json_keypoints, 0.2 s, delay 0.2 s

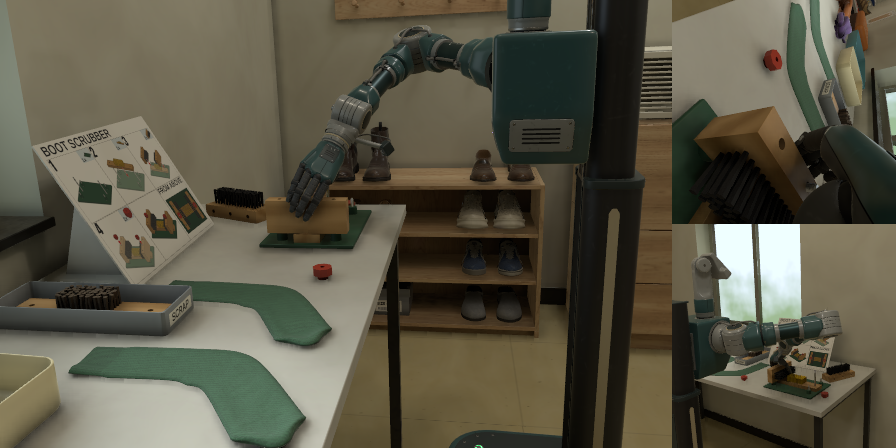R 480 -36 838, 48 0 -88, -4 100 -2, 77, tips 15 0 124, 21 92 126, 4 92 126, -12 92 122, -27 93 108. Base. Camera 122 1235 1176, 22 -94 -27, -97 -22 -5
{"arm": {"points": [422.4, -35.9, 942.9, 481.8, -84.6, 838.8, 478.1, 12.2, 836.5], "thumb": [15.3, -0.3, 124.4], "index": [21.1, 91.7, 125.6], "middle": [3.8, 91.7, 125.6], "ring": [-12.1, 92.1, 121.9], "little": [-27.1, 93.2, 107.5]}, "base": [0.0, 0.0, 0.000]}

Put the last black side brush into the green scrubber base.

{"arm": {"points": [426.3, -39.4, 991.8, 485.0, -87.4, 887.3, 481.7, 7.9, 885.2], "thumb": [15.3, 2.2, 124.3], "index": [21.0, 91.2, 125.5], "middle": [3.8, 90.6, 125.6], "ring": [-12.1, 91.6, 121.9], "little": [-27.1, 90.0, 108.3]}}
